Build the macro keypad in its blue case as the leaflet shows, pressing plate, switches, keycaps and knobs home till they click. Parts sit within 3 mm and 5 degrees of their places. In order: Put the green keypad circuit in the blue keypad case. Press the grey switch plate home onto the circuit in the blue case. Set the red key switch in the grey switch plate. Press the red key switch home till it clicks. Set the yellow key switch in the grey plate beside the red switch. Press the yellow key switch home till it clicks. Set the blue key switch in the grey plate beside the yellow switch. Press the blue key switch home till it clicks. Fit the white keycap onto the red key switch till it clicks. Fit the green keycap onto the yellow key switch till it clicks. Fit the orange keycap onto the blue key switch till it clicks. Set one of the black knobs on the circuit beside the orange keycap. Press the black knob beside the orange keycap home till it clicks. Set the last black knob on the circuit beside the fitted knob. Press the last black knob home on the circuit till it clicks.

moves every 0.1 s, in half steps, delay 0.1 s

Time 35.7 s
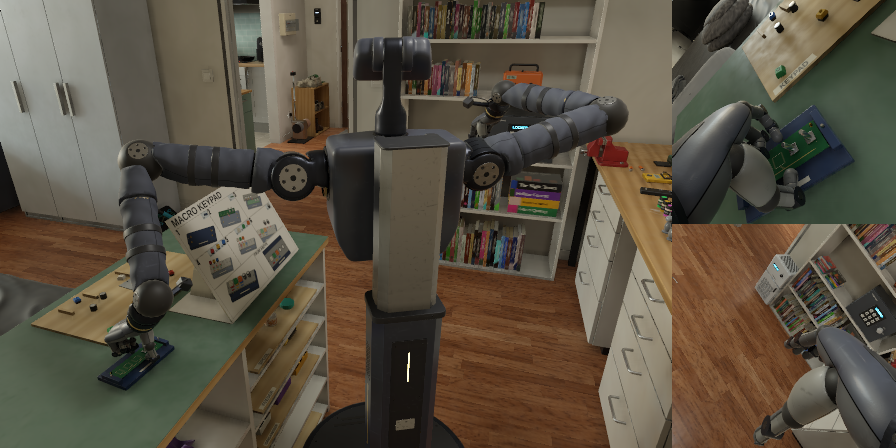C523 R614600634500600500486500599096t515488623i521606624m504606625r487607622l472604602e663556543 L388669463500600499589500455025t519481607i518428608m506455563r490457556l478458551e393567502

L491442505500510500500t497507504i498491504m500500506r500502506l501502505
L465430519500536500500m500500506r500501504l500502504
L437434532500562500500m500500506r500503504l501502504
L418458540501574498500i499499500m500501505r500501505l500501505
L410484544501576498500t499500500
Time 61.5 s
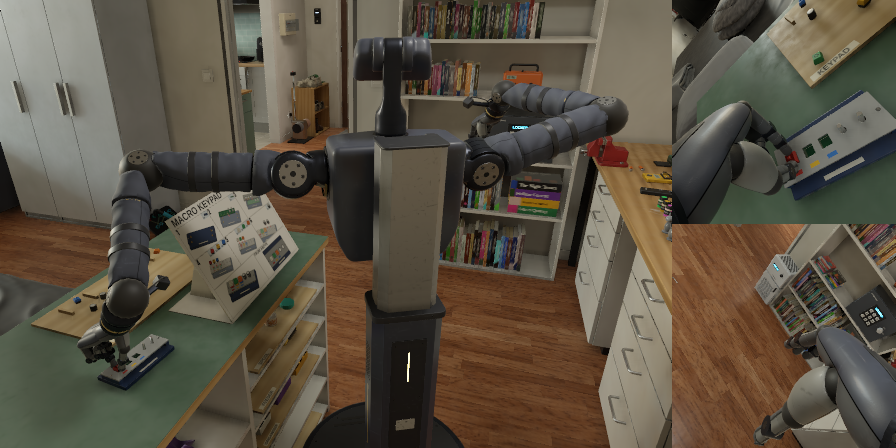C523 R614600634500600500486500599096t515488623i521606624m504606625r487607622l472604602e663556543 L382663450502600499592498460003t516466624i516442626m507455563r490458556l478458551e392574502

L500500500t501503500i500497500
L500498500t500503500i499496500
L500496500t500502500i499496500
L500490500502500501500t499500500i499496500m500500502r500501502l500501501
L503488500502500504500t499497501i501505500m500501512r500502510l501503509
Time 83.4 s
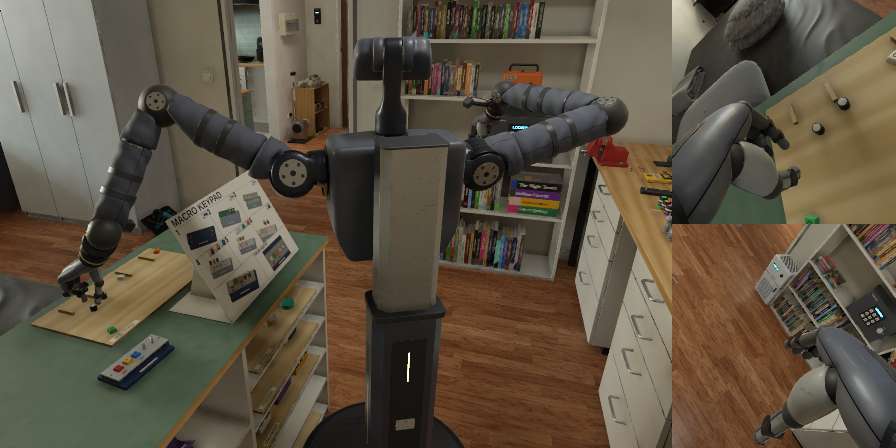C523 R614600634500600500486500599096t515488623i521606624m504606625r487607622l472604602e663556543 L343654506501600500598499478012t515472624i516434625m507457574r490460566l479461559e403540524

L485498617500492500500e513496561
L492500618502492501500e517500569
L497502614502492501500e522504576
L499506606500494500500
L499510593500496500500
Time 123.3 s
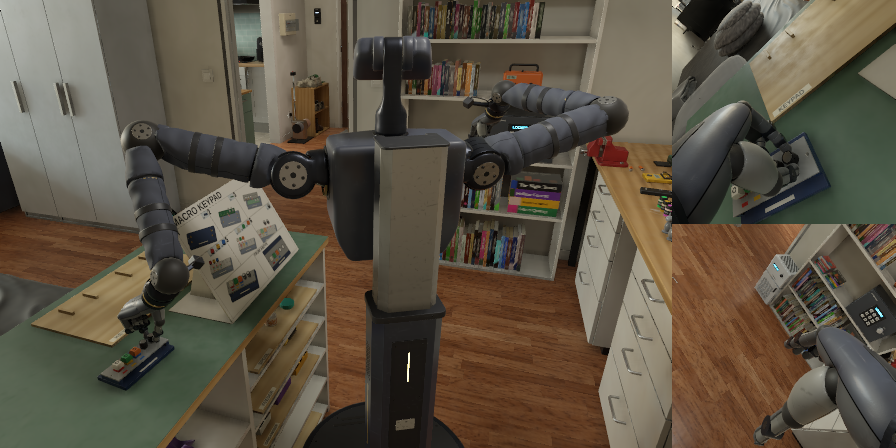C523 R614600634500600500486500599096t515488623i521606624m504606625r487607622l472604602e663556543 L392661472496600503592504460008t515470624i516439626m507455563r490457555l478458550e395559507

Lt500503500i499495500m500500501r500501501l500500501
Lt500501500m500502504r500502504l500501503
Lm500503506l501503504
Lm500500505r500502506l500501504
Lm500500504r500500504l500501502
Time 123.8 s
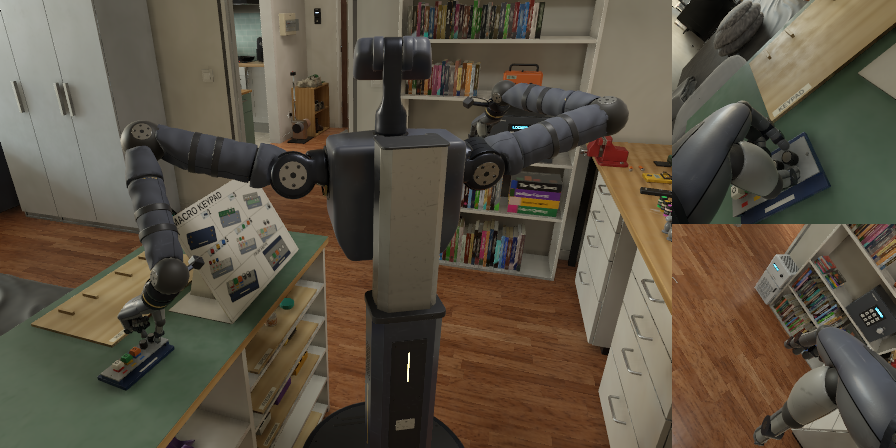C523 R614600634500600500486500599096t515488623i521606624m504606625r487607622l472604602e663556543 L392661472496600503592504460012t515472624i515434626m507457568r490459560l478461554e394559507

L500498500i500501499r500500503l500500502
L500494500m499500502r500500502
L500486500497500498500i500501500m499500502r500500502l501500502
L500480500495500494500t500496500i500504500m499500504r500501503l501500504
L499484502495500494500
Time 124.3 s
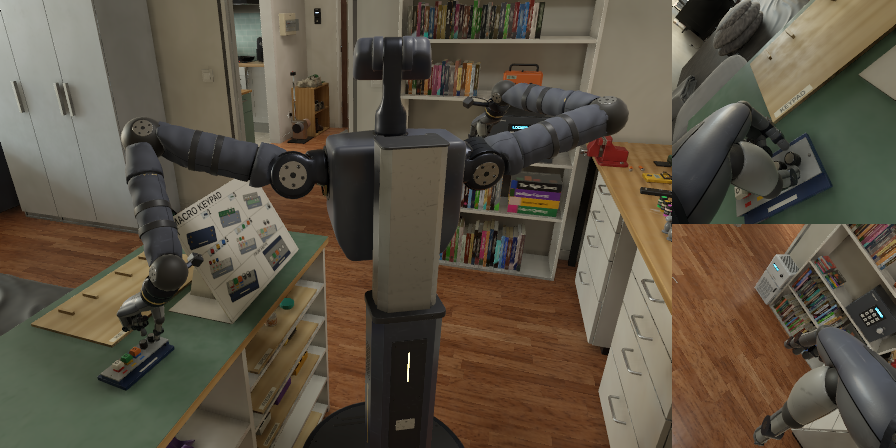C523 R614600634500600500486500599096t515488623i521606624m504606625r487607622l472604602e663556543 L392659472499600501592501460011t515471624i515435626m506457572r490459565l479461558e395555509

L499492502t500496500i501506500
L500496500t500496500i501505500m500499501
Lt500496500i501505500
Lt500496500i500504500
L500502500t500496500
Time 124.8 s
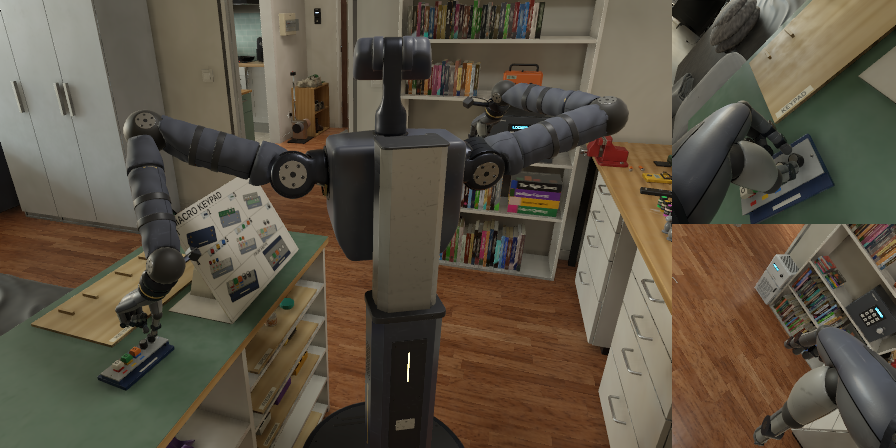C523 R614600634500600500486500599096t515488623i521606624m504606625r487607622l472604602e663556543 L392657472500600500592500460000t515465624i516443626m506456574r490460566l479461560e396553510

L500508500t500497499i500504499l500500499
L500512500t500498500i500501500
L500512500t500497499i501505499
L500516500t501492498i502509497m500500497r500500498l500500498
L500520500t501488496i502513495r500500497l501500497
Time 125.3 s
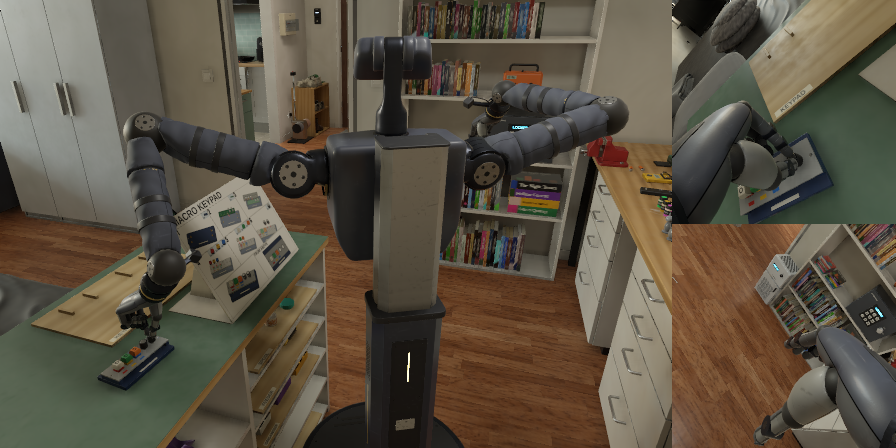C523 R615601634500600500486500599096t515488623i521606624m504606625r487607622l472604602e663556543 L392659472499600500592500460000t516462624i517446625m506456574r490460566l479461559e396555509

L502524501t501489497i502510496m500500497
Lt500492497m500500497r500500497l501499498
Lt501493498i502508497m500500497r500500497l500500498
L502526501t501495498i501507498m500500497l500500498
Lt500495498m500500497r500500497l500500498
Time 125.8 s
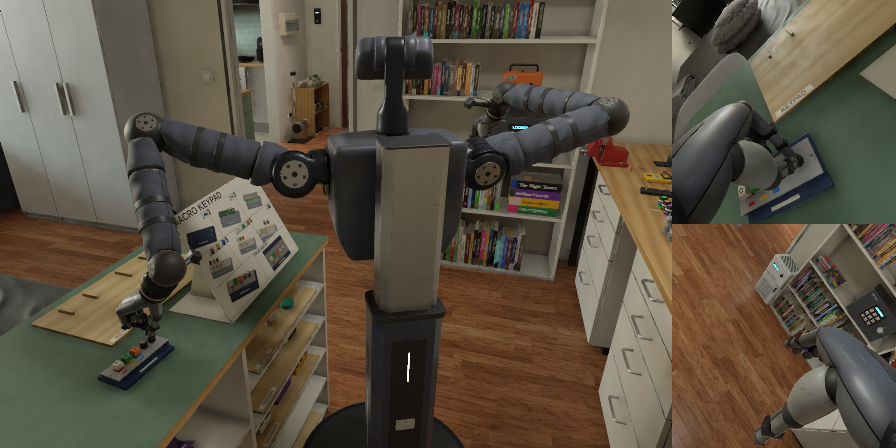C523 R615601634500600500486500599096t515488623i521606624m504606625r487607622l472604602e663556543 L392659472499600499592501460000t516461623i517447625m506456569r491460561l479460555e395555509

Lm500500497l500499498
L502522501m500500497r500499497l500499498
L503512500i500505498m500500497l500499498
L503496500
L501472498t500501500i500498500m500500501r499500502l500500501
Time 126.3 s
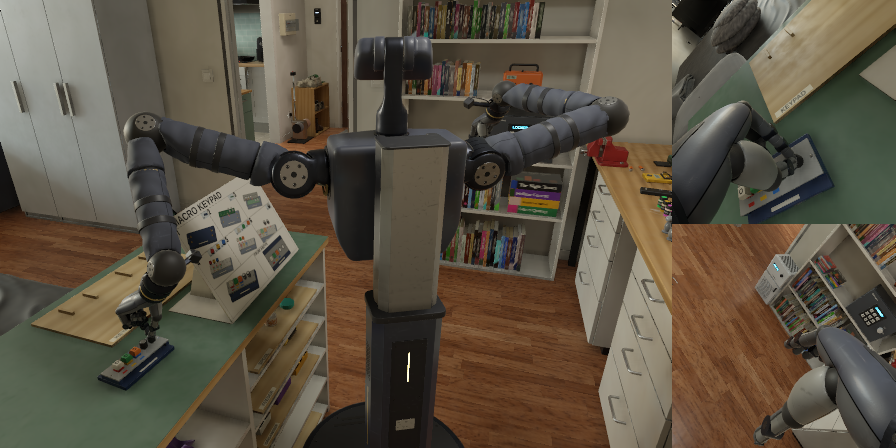C523 R614601634500600500486500599096t515488623i521606624m504606625r487607622l472604602e663556543 L392658472500600500592500460000t515461623i517447625m506456564r491460557l479459552e396554510

L499448492t500513501i499485501r499500504l500500503
L495430471t500522501i499476501m500501508r500500508l500502507
L485428448t500520501i499479501m500500505r500500506
L475442428i499488500m500500503r500500504
L472460415m500500504e482556478
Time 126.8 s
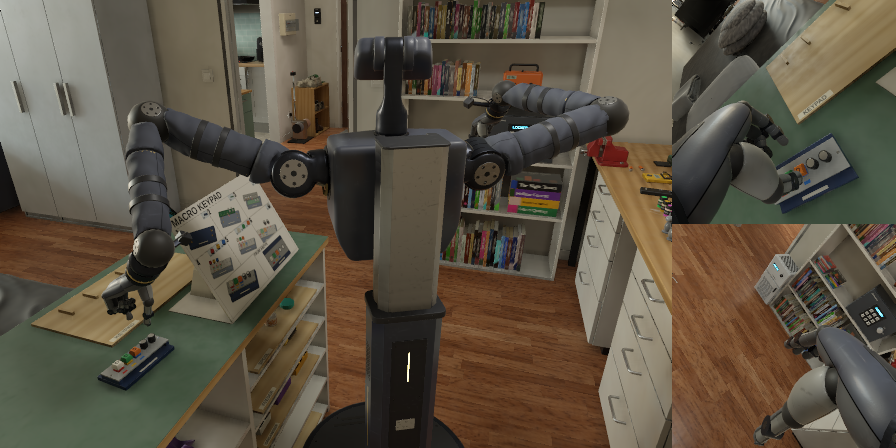C523 R615601634500600500486500599096t515488623i521606624m504606625r487607622l472604602e663556543 L389642462500600499592500460026t515482624i515425626m506456571r490460565l478461559e397551511

L474474419r500500501e476582476
L477478429e479586471
L482482442e487574472
L486486453e492562474
L491492465
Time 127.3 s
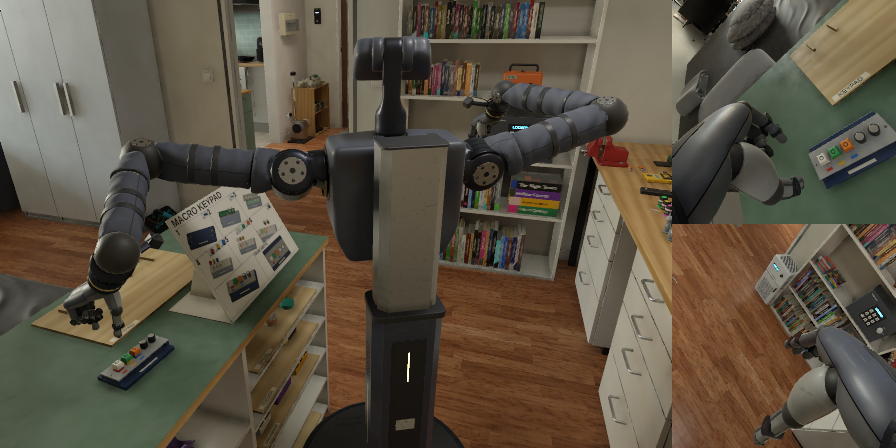C523 R614600634500600500486500599096t515488623i521606624m504606625r487607622l472604602e663556543 L383636444500600500592499460028t515483624i515423626m506457574r490460566l478461559e392571505

L494496478
L496498489
hold
hold
hold
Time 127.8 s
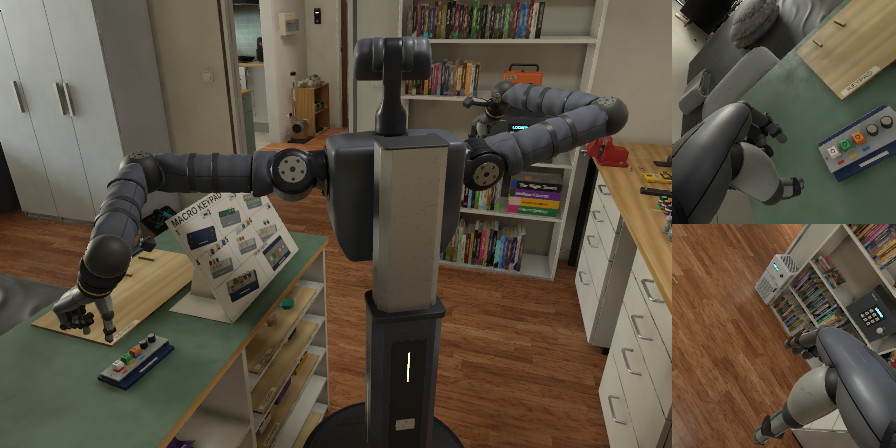C523 R614600634500600500486500599096t515488623i521606624m504606625r487607622l472604602e663556543 L382635440500600500592500460028t515483624i515423626m506457574r490460566l478461559e392574502

L500500500
hold
hold
hold
hold
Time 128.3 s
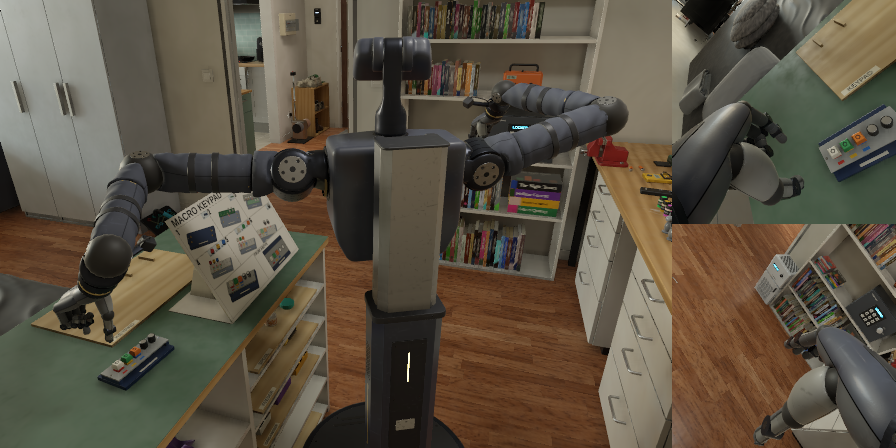C523 R614600634500600500486500599096t515488623i521606624m504606625r487607622l472604602e663556543 L382635440500600500592500460028t515483624i515423626m506457574r490460566l478461559e392574502

done
